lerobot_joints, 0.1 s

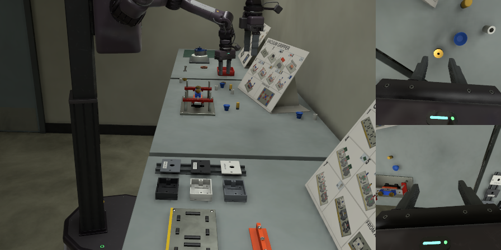R joints 146 45 -145 95 -78 35 130, 494 -350 1155, 0 0 -100, -10 -100 0, 79. L joints 95 26 -125 51 -65 23 -130, 629 297 921, 1 0 -100, -93 -36 -1, 41. Torso joints 789. Base. Camera -57 -1633 1390, 23 91 -36, 97 -24 2
{"right_j1.pos": 146.4, "right_j2.pos": 45.4, "right_j3.pos": -145.2, "right_j4.pos": 94.8, "right_j5.pos": -78.3, "right_j6.pos": 34.8, "right_j7.pos": 130.0, "right_grip.pos": 72, "left_j1.pos": 94.6, "left_j2.pos": 25.6, "left_j3.pos": -125.3, "left_j4.pos": 50.7, "left_j5.pos": -64.9, "left_j6.pos": 23.3, "left_j7.pos": -129.6, "left_grip.pos": 37, "t1.pos": 789.2, "forward.pos": 0.0, "left.pos": 0.0, "turn_left.pos": 0.0}

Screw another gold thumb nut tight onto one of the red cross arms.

{"right_j1.pos": 146.4, "right_j2.pos": 45.3, "right_j3.pos": -145.2, "right_j4.pos": 94.6, "right_j5.pos": -78.3, "right_j6.pos": 34.8, "right_j7.pos": 130.0, "right_grip.pos": 72, "left_j1.pos": 94.0, "left_j2.pos": 25.4, "left_j3.pos": -125.3, "left_j4.pos": 50.2, "left_j5.pos": -64.4, "left_j6.pos": 23.2, "left_j7.pos": -129.6, "left_grip.pos": 37, "t1.pos": 789.1, "forward.pos": 0.0, "left.pos": 0.0, "turn_left.pos": 0.0}
